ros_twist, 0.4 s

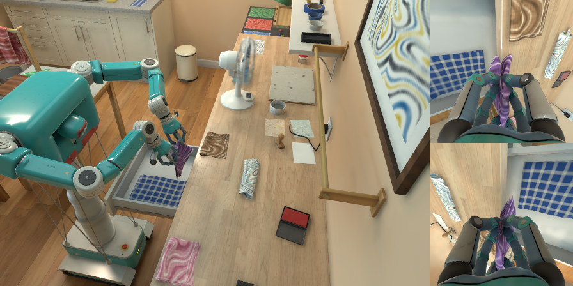R 547 19 1024, 44 10 -89, -66 71 -25, 6, tips 0 -10 121, 9 0 121, 0 9 121, -9 0 121. L 546 145 1024, 44 -8 -89, 66 71 26, 6, tips 0 10 122, 9 0 120, 0 -9 121, -10 0 122. Base. Camera 925 -847 2011, -15 71 -69, 98 21 -1

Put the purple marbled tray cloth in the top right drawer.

right_twist: {linear: {x: -0.022, y: 0.057, z: 0.004}, angular: {x: 0.00, y: 0.02, z: 0.00}}
right_gripper: {position: 0.000}
right_thumb: {thumb_x: 0.000, thumb_y: 0.000, thumb_z: 0.000}
right_index: {index_x: 0.000, index_y: 0.000, index_z: 0.000}
right_middle: {middle_x: 0.000, middle_y: 0.000, middle_z: 0.000}
right_ring: {ring_x: 0.000, ring_y: 0.000, ring_z: 0.000}
left_twist: {linear: {x: -0.023, y: 0.056, z: 0.004}, angular: {x: -0.01, y: 0.01, z: 0.00}}
left_gripper: {position: 0.000}
left_thumb: {thumb_x: 0.000, thumb_y: 0.000, thumb_z: 0.000}
left_index: {index_x: 0.000, index_y: 0.000, index_z: 0.000}
left_middle: {middle_x: 0.000, middle_y: 0.000, middle_z: 0.000}
left_ring: {ring_x: 0.000, ring_y: 0.000, ring_z: 0.000}
cmd_vel: {linear: {x: 0.000, y: 0.000}, angular: {z: 0.000}}
